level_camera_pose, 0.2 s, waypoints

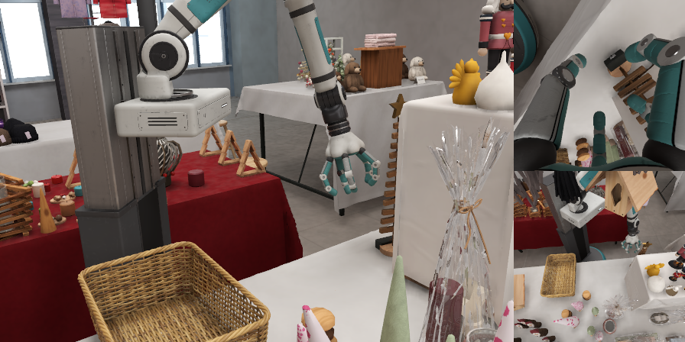R 249 405 1168, 24 95 -19, 36 -27 -90, 73, tips 0 -40 156, 55 -18 142, 28 38 139, -28 38 139, -55 -18 141. Camera 558, -1 29 96, 100 4 0
R562601542524595481536473410073t500500500i500500500m500500500r500500500l500500500

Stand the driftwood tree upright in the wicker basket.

R562601542524595481536473410158t500450490i556482489m526535507r475535507l443482489
